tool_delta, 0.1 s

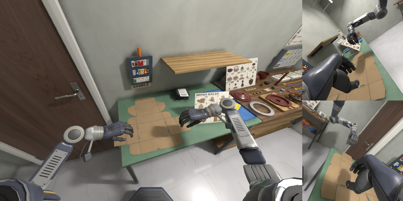R 203 516 337, -42 91 -2, -91 -42 -4, 30, tips 15 24 124, 21 70 125, 4 69 125, -12 70 122, -28 72 109. L -129 518 264, 39 91 16, -84 42 -35, 30, tips 15 -25 124, 21 -69 125, 4 -70 125, -12 -70 122, -28 -72 109. Base. Head 0 43. Camera 668, 0 68 73, 100 0 0

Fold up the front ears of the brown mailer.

R500496509500500500501t500500500i500500500m500500500r500500500l500500500 L500504508t500500500i500500499r500500500l500500500 B500500500
